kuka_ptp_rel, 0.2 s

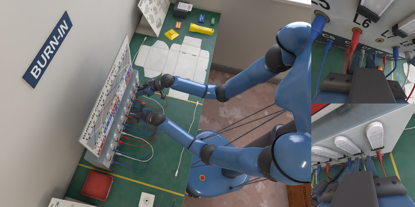R joints -7 14 91 4 -59 11, 676 -131 936, 70 15 -70, 0 -98 -21, 22. L joints -23 18 70 -6 -41 33, 668 -13 859, 71 -22 -67, 0 -95 31, 22. Torso joints 726. Base. Camera 437 434 2066, 10 -42 -90, -96 -27 2

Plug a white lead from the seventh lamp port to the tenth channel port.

R: PTP_REL {A1 0.29, A2 -2.19, A3 5.86, A4 0.10, A5 -3.73, A6 0.02}
L: PTP_REL {A1 -0.37, A2 -5.70, A3 13.18, A4 0.38, A5 -7.53, A6 -0.56}
